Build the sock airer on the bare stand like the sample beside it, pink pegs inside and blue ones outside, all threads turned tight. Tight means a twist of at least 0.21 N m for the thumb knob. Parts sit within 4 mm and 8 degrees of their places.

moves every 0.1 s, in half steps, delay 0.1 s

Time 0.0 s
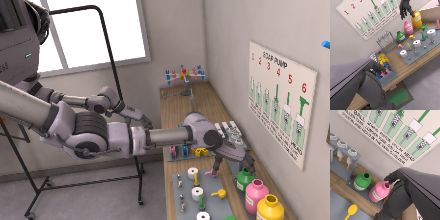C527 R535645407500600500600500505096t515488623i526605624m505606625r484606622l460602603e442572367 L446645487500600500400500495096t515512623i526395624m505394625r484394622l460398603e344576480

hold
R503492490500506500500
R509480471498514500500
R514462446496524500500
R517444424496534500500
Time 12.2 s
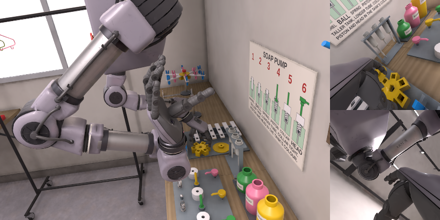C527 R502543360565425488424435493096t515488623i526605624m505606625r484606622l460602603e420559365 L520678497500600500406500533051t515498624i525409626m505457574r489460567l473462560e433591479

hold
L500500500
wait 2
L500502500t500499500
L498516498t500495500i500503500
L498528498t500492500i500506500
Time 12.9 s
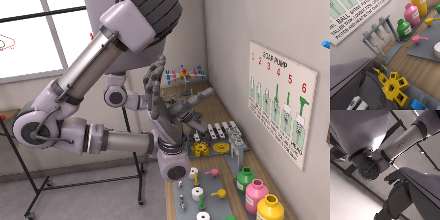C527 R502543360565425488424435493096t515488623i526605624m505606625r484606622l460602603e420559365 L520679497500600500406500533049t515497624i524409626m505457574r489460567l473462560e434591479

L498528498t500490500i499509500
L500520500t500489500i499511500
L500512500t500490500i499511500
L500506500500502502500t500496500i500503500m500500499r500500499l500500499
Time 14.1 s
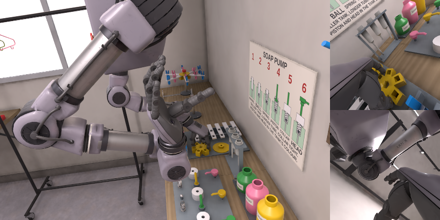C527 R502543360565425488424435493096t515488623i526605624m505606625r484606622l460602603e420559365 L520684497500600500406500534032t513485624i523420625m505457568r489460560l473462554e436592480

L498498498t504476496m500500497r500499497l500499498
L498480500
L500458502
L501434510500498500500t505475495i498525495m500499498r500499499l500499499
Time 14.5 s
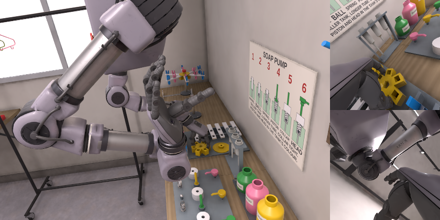C527 R502543360565425488424435493096t515488623i526605624m505606625r484606622l460602603e420559365 L519680497500600500406500534032t513485624i523420625m505457565r488459557l473461552e434591479

L501418524500496500500
L500424554500492500500
L501436582500486500500m500499499r500498499l500499499
L501450600500484500500
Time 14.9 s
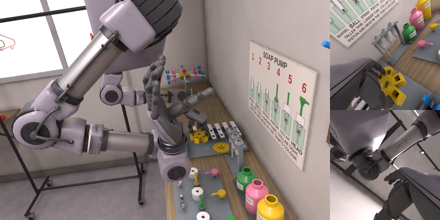C527 R502543360565425488424435493096t515488623i526605624m505606625r484606622l460602603e420559365 L520664508499600500404499528033t514485624i523420626m505455563r488458556l472460552e427588488

L501456600500484500500
L504456602500484500500
L502456602500484500500
L502456604502484500500
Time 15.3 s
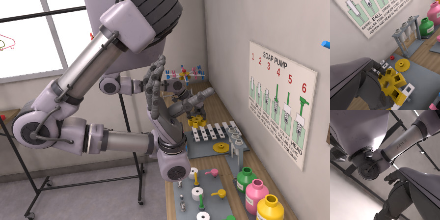C527 R502543360565425488424435493096t515488623i526605624m505606625r484606622l460602603e420559364 L520655529499600500401499517033t514485624i523420626m505455563r488457555l472460551e424583510

L502458602502484500500
L502456602500484500500
L500456605500484500500
L501458600500484500500
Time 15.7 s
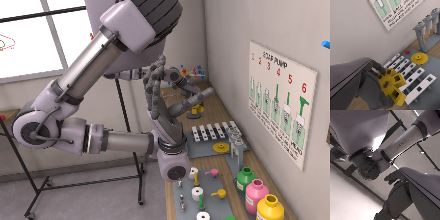C527 R502543360565425488424435493096t515488623i526605624m505606625r484606622l460602603e420559364 L520646550499600500400499506033t514485624i523420626m505455563r488457555l472460551e423571532

L502456602502484500500
L502456604502484500500
L502456604502484500500
L502462602500484500500
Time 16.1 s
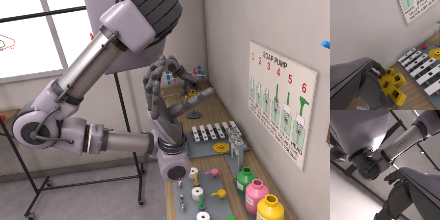C527 R502543360565425488424435493096t515488623i526605624m505606625r484606622l460602603e420559365 L521637572499600500400499494033t514485624i523420626m505455563r488457555l472460551e426555549

L502466604500484500500
L502474604500484500500
L501488593502486500500
L499508564502492500500
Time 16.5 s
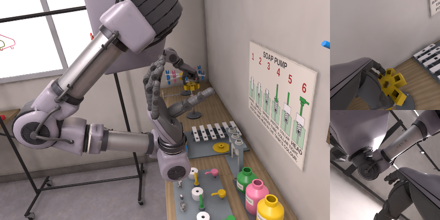C527 R502543360565425488424435493096t515488623i526605624m505606625r484606622l460602603e420559365 L521632593499600500402499483033t514485624i523420626m505455563r488457555l472460551e432547557

L500526532500496500500
L501524510
L500514502
hold
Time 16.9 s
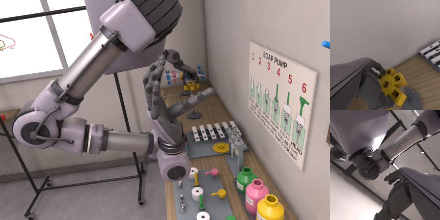C527 R502543360565425488424435493096t515488623i526605624m505606625r484606622l460602603e420559365 L521636597499600499402499481033t514485624i523420626m505455563r488457555l472460551e435553554

hold
hold
L500512500502500500500
L500526502504502500500
L500540502
